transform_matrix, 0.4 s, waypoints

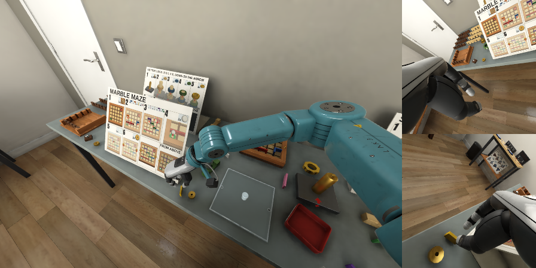R 430 -8 59, 0 -1 -100, 31 95 0, 6, tips 15 32 124, 15 62 126, 7 44 74. L 381 423 327, 0 0 -100, -100 0 0, 6, tips 15 -31 124, 16 -62 125, 6 -44 74. Base. Head -14 41. Camera 179 -21 500, 73 -18 -66, -24 -97 0
right matrix: -0.952 0.306 0.002 0.430 0.306 0.952 -0.005 -0.008 -0.003 -0.004 -1.000 0.059; gripper: 0.006; thumb: 0.015 0.032 0.124; index: 0.015 0.062 0.126; middle: 0.007 0.044 0.074
left matrix: -0.001 -1.000 -0.003 0.381 -1.000 0.001 0.000 0.423 0.000 0.003 -1.000 0.327; gripper: 0.006; thumb: 0.015 -0.031 0.124; index: 0.016 -0.062 0.125; middle: 0.006 -0.044 0.074
base: 0.000 0.000 0.000
head: -0.246 0.717

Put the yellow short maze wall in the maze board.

right matrix: -0.956 0.294 0.002 0.429 0.294 0.956 -0.003 -0.007 -0.003 -0.003 -1.000 0.023; gripper: 0.007; middle: 0.007 0.044 0.075
left matrix: -0.001 -1.000 -0.002 0.381 -1.000 0.001 0.000 0.423 0.000 0.002 -1.000 0.328; gripper: 0.007; index: 0.015 -0.061 0.125; middle: 0.007 -0.044 0.074
